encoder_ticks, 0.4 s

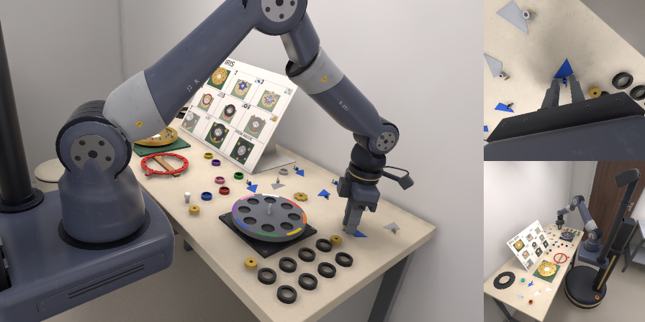R joints 27 53 73 0 54 15, 529 -237 17, -1 0 -100, -66 -75 0, 22. Torso joints 488. Base. Camera -108 -571 468, 59 68 -43, 78 -62 9
2353,2653,2882,2047,2661,2216,22,488,0,0,2048

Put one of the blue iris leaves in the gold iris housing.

2354,2654,2883,2047,2660,2216,0,488,0,0,2048
